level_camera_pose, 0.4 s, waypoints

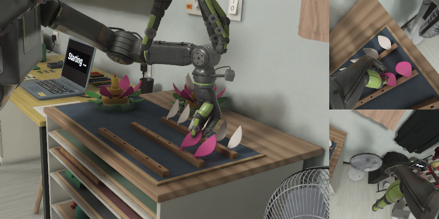R 33 107 710, 0 100 -1, 100 0 8, 96, tips 15 -12 123, 21 106 124, 4 106 125, -13 107 122, -28 104 102. L 105 431 1163, -48 81 -33, -67 -58 -46, 0, tips 15 -40 124, 23 -53 125, 6 -51 125, -10 -40 64, -21 -40 57. Base. Camera 493, 1 29 96, 100 -4 0
R508527427500600499600500508096t500500500i500500500m500500500r500500500l500500500 L526608541452581467433442454000t500500500i500500500m500500500r500500500l500500500 B500500500

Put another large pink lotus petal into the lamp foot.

L522600547457583464435445448000t502485494i499507497m499508496r500500495l500500497
